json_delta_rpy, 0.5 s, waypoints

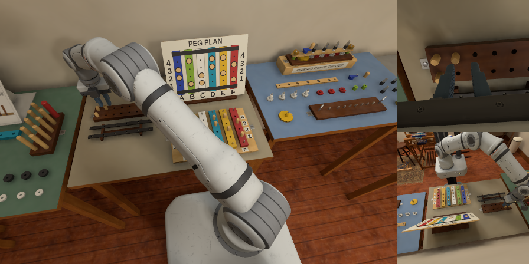R 615 443 53, 0 0 -100, 0 -100 0, 24. Base. Camera -6 139 675, 55 -9 -83, -16 -99 0

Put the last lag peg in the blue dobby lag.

{"arm": {"position": {"x": 8.9, "y": 12.0, "z": -27.5}, "rotation": {"roll": 0.3, "pitch": -0.4, "yaw": -0.5}}, "base": {"forward": -0.2, "left": 0.0, "turn_left": 0.0}}
